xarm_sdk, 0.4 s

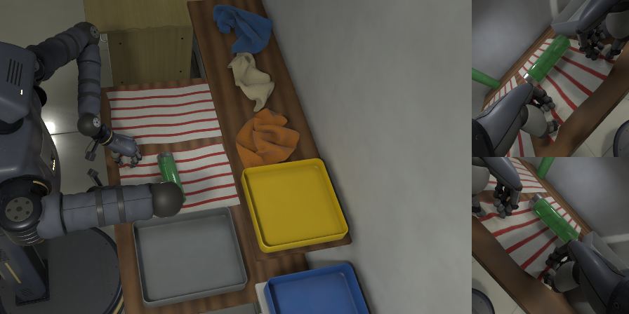R 330 -40 874, 4 1 -100, 97 26 4, 16, tips 15 35 123, 21 65 126, 4 67 125, -12 61 122, -28 64 109. L 326 138 875, 2 -1 -100, -96 26 -2, 23, tips 14 -27 124, 21 -65 125, 4 -66 125, -13 -64 122, -27 -66 110. Base. Camera 297 -816 2424, 23 50 -84, 97 -23 12
right.set_servo_cartesian([330.3, -40.3, 874.3, 177.4, 0.2, 104.9])
right.set_gripper_position(140)
right.move_thumb(14.9, 35.2, 122.8)
right.move_index(21.0, 65.3, 125.6)
right.move_middle(4.0, 66.7, 125.5)
right.move_ring(-12.5, 61.4, 122.0)
right.move_little(-27.8, 63.5, 109.3)
left.set_servo_cartesian([325.9, 137.8, 875.0, -178.6, 0.0, -105.3])
left.set_gripper_position(203)
left.move_thumb(14.0, -27.4, 123.9)
left.move_index(20.9, -64.8, 125.2)
left.move_middle(3.9, -65.7, 124.9)
left.move_ring(-12.8, -63.6, 122.1)
left.move_little(-27.1, -66.0, 109.5)
base.move(0.0, 0.0, 0.0)

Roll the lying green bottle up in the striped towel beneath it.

right.set_servo_cartesian([330.8, -40.8, 871.3, 178.1, -0.1, 105.4])
right.set_gripper_position(200)
right.move_thumb(14.9, 27.4, 125.0)
right.move_index(21.0, 64.3, 125.6)
right.move_middle(4.0, 64.5, 125.4)
right.move_ring(-12.5, 65.3, 122.0)
right.move_little(-27.8, 67.0, 109.2)
left.set_servo_cartesian([326.7, 139.4, 870.4, -179.4, 0.3, -104.8])
left.set_gripper_position(8)
left.move_thumb(16.4, -44.0, 119.6)
left.move_index(20.4, -56.2, 122.6)
left.move_middle(3.9, -62.1, 123.3)
left.move_ring(-12.8, -59.8, 122.0)
left.move_little(-27.5, -62.8, 109.5)
